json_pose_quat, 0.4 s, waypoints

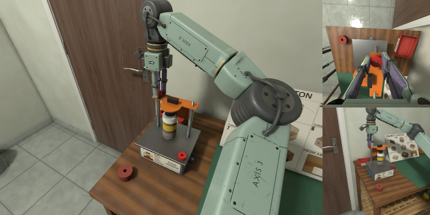R 701 229 262, 0 0 -100, 100 -6 0, 27. Base. Head 22 35. Camera 237 32 544, 76 30 -58, 37 -93 0
{"arm": {"position": [0.701, 0.229, 0.262], "rotation": [0.002, 0.727, 0.686, -0.001], "gripper": 0.027}, "base": [0.000, 0.000, 0.000], "head": [0.379, 0.618]}

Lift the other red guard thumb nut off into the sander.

{"arm": {"position": [0.701, 0.230, 0.262], "rotation": [0.000, 0.347, 0.938, 0.002], "gripper": 0.024}, "head": [0.377, 0.618]}
